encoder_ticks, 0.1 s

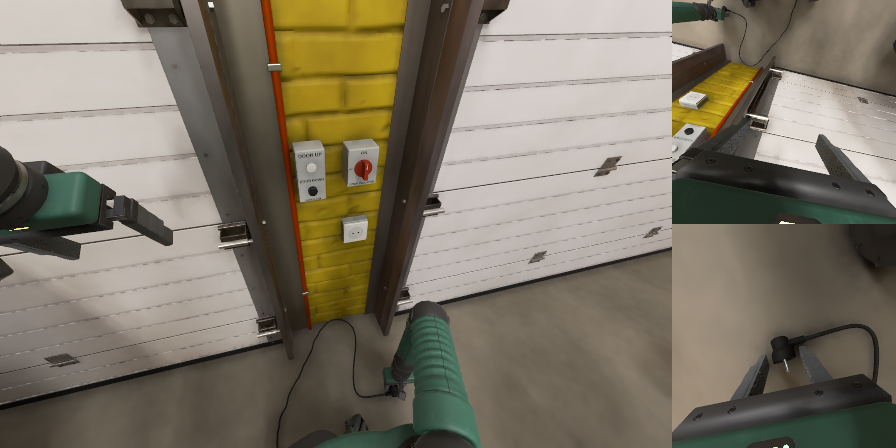R joints 43 101 1 81 22 -2 -42, 300 -415 31, 0 0 -100, 41 91 0, 52. L joints 2 -1 13 66 3 85 -4, 479 109 942, 48 -13 -87, 26 97 0, 110. Torso joints 196. Base. Head -29 40. Camera 107 -42 1193, 67 -36 -65, -48 -88 0
2539,3194,2058,2973,2302,2022,1576,52,2076,2037,2191,2800,2077,3014,1998,110,196,0,0,2048,1723,2505

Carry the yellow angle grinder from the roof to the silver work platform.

2541,3173,2060,2999,2300,2017,1576,58,2077,2037,2191,2801,2077,3014,1997,110,197,0,0,2048,1723,2505
